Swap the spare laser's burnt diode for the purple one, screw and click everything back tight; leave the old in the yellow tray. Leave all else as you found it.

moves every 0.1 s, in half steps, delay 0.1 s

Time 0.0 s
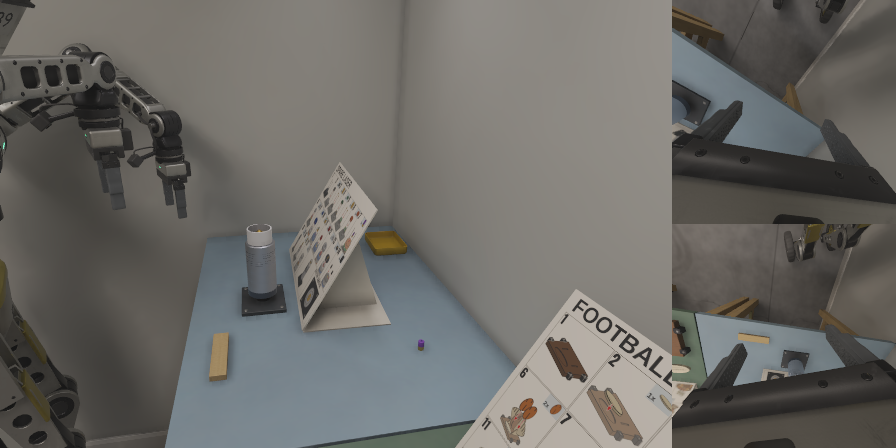C521 R401559440500600500444500583110e383509370 L399591515500600500444500583110e341504543

hold
B500500497
B500500491
B500500482
B500500472
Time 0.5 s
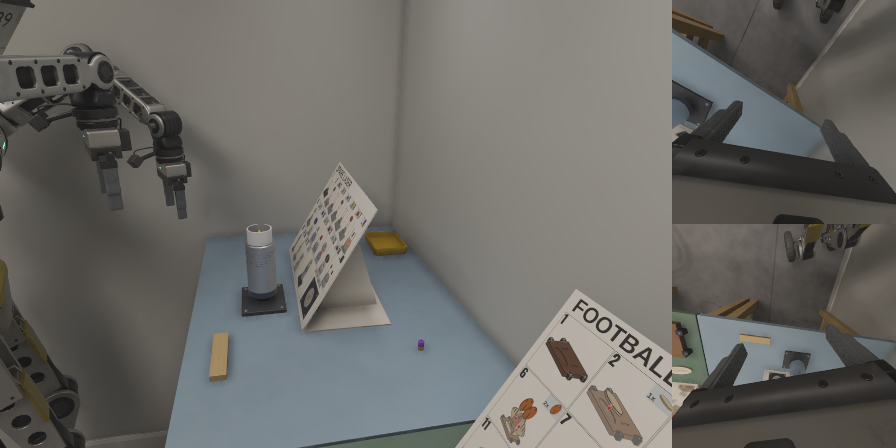C521 R400559437500600500447500585110e380509368 L400591512500600500447500585110e343504542

B500500463
R499500498 L501500497 B500500455
B500500447
B500500440
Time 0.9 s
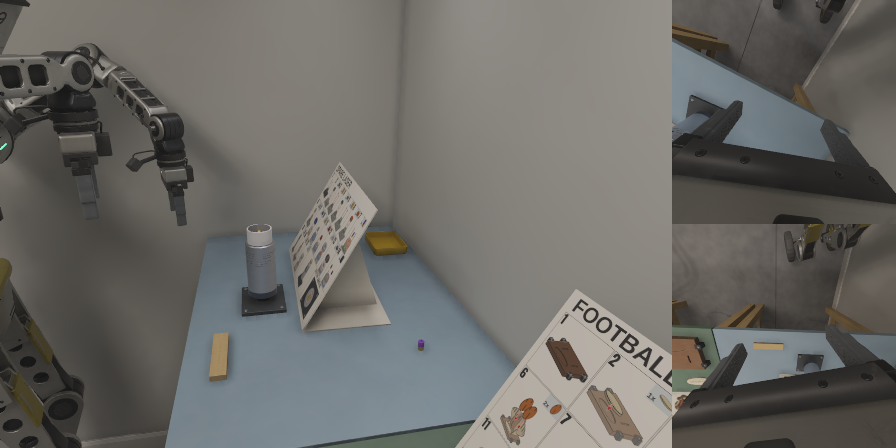C521 R396559424500600500458500591110e366509358 L406591499500600500458500591110e353504535

R499500498 B500500435
B500500430
B500500425
B500500422
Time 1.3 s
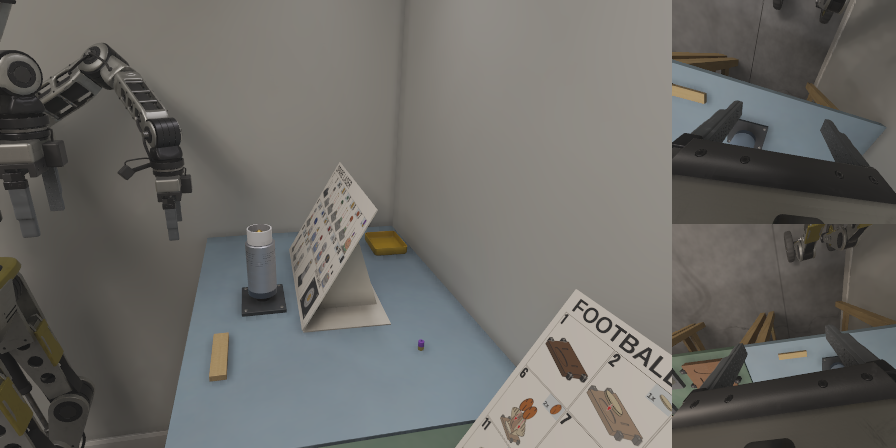C521 R385559405500600500479500598110e343510347 L411591476500600500478500598110e367504523

B500500420
B500500419
B500500419
L499500498 B500500421
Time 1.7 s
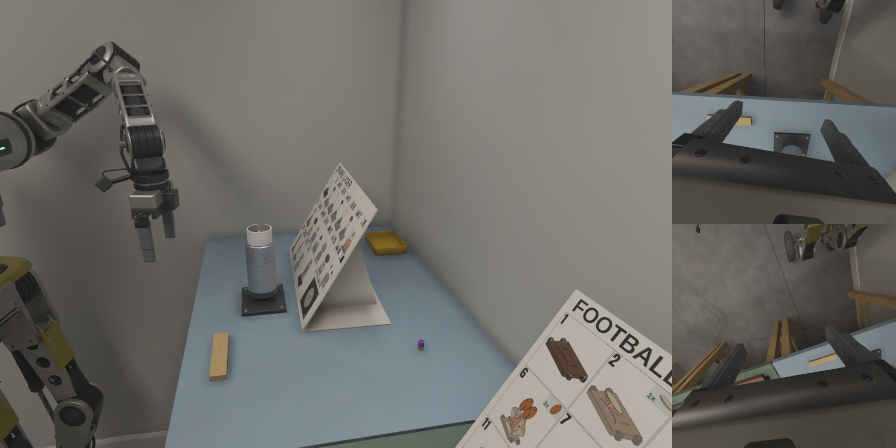C521 R368559387500600500503500600110e313510341 L411591449500600500503500600110e380504506

B500500423
L500500500 B500500427
B500500431
R500500500 B500500436
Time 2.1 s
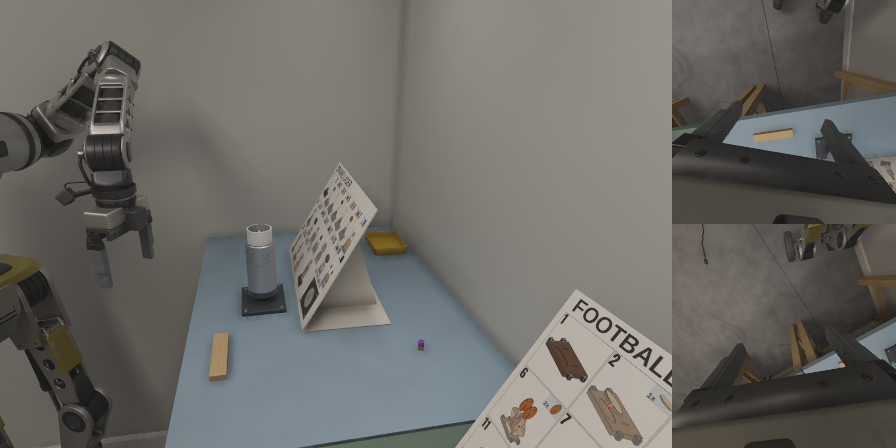C521 R350559374500600500525500597110e285510342 L405591425500600500525500597110e387504487

B500500442
B500500450
L501500502 B500500458
B500500466
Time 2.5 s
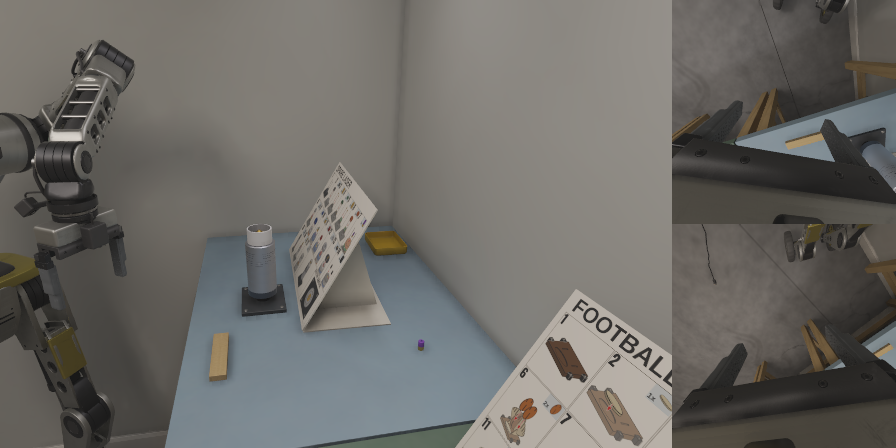C521 R335559368500600500540500592110e266510346 L398591410500600500540500592110e390504474

R503500501 B500500475
B500500484
L501500502
B505500499
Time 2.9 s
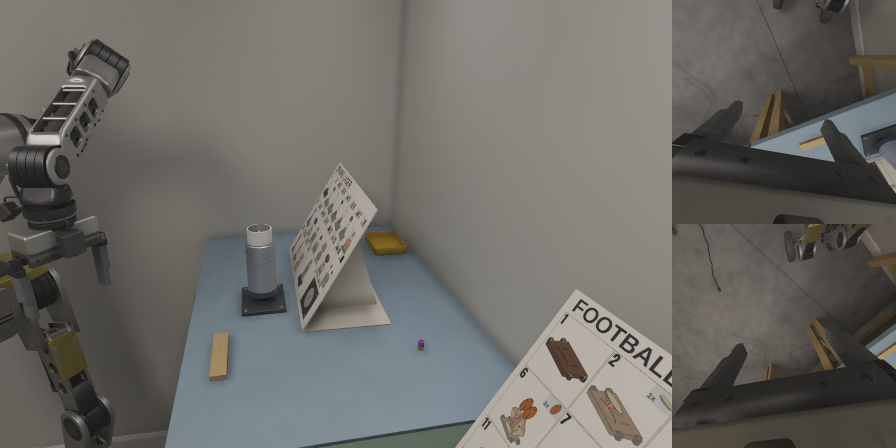C521 R330559366500600500545500589110e261509348 L395591405500600500545500589110e390504469

B515500500
B527500500
R505502497 L505502497 B537500500
B546500500
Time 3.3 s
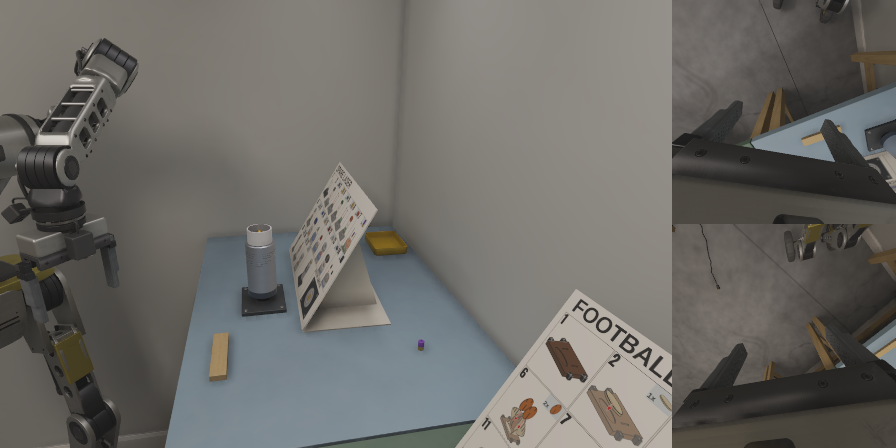C521 R337559363500600500545500589110e266509345 L402591401500600500545500589110e396504467

B554500500
B560500500
B564500500
B566500500
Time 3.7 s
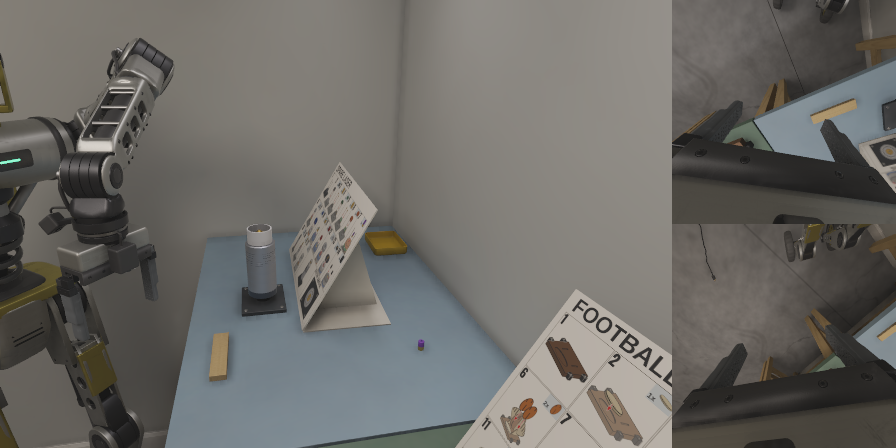C521 R362559350500600500545500589110e293509332 L427591389500600500545500589110e422504453

B565500500
B563500500
B559500500
B553500500
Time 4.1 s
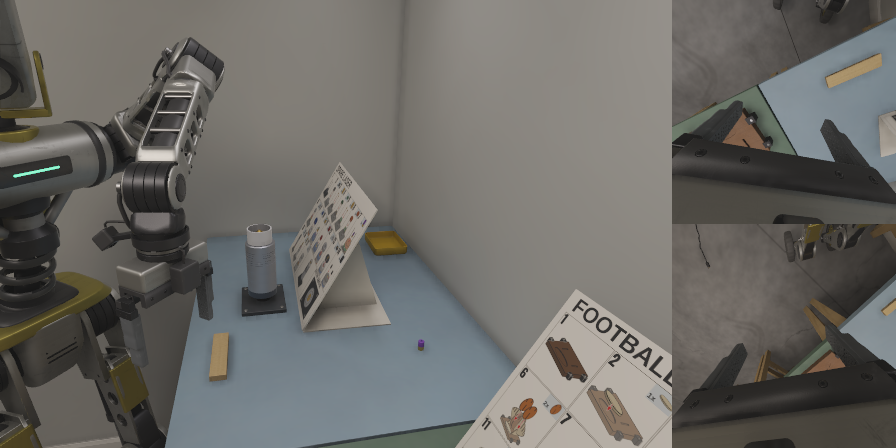C521 R387560337500600500545500589110e318509319 L452591376500600500545500589110e447504441

B545500500
B536500500
B526500500
B515500501
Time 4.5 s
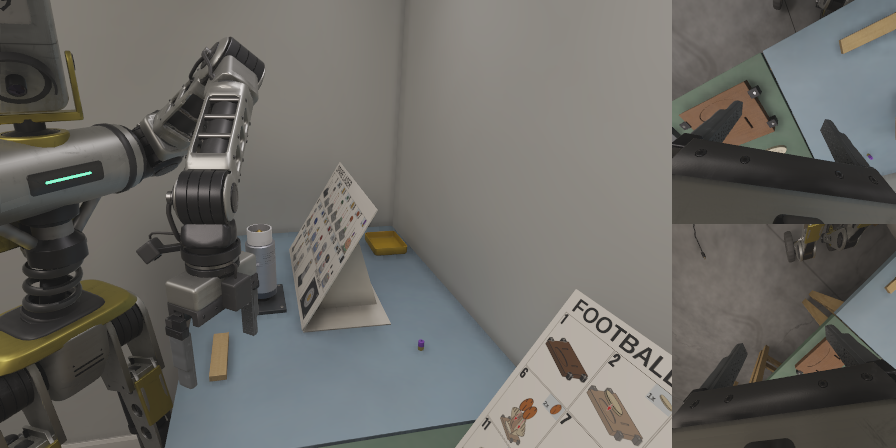C521 R402560330500600500545500589110e332509312 L467591369500600500545500589110e462504433

hold
hold
hold
hold
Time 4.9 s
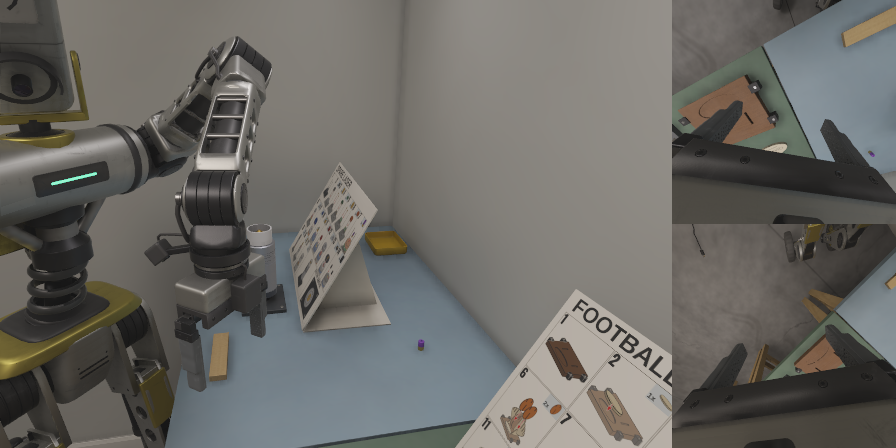C521 R403559330500600500545500589110e334509311 L468591369500600500545500589110e463504433

hold
L515486515500492500500
L530472532500480500500e518490538
L548456549500470500500e525486559
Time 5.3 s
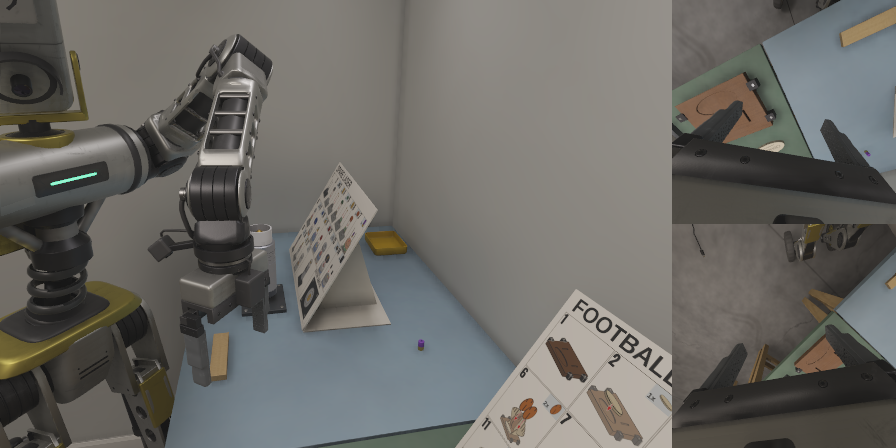C521 R403559330500600500545500589110e334509311 L471588372500600500538500592110e465503437

L562444562501462502500e530488575
L570436569500458500500e524484580
L571436571500456500500e521492579
L571436571500456500500e515494571
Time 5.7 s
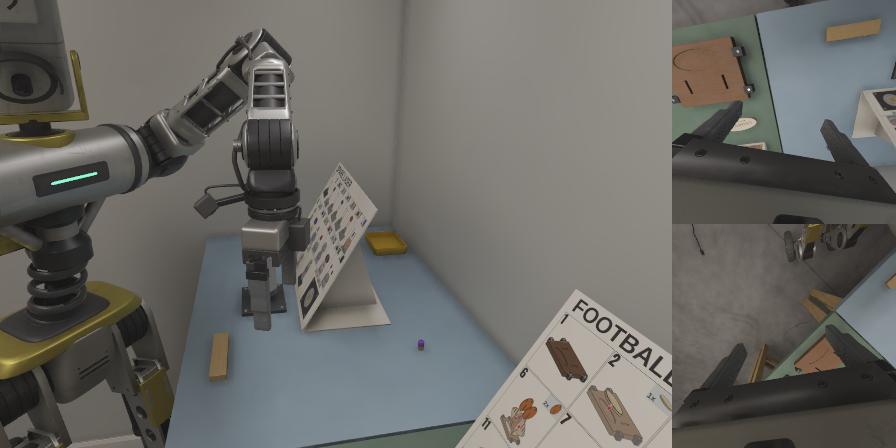C521 R403559330500600500545500589110e334509311 L486575386500600500509500600110e471500454

L570436569500456500500e515500567
L570436569502456499500
L571436571503456501500e506502551
L571436571501456502500e505506545
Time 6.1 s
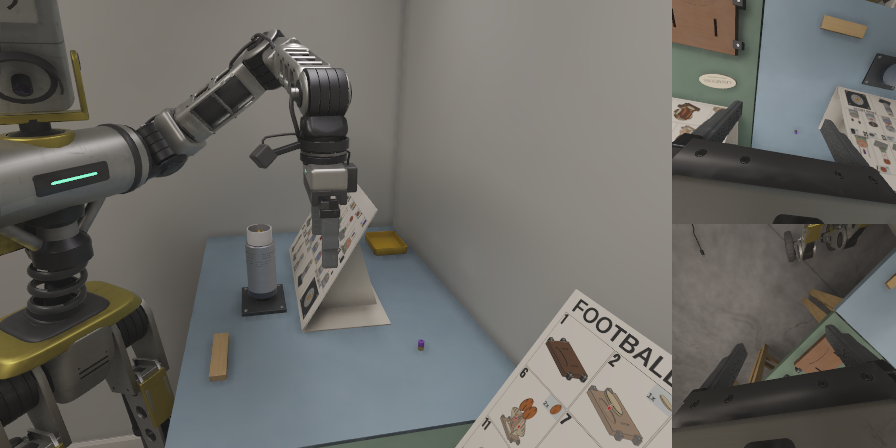C521 R403559330500600500545500589110e334509311 L502560401500600500475500597110e473500467

L571438571500458500500
L571438571502458499500
L571438571502456499500
L570444569500458500500
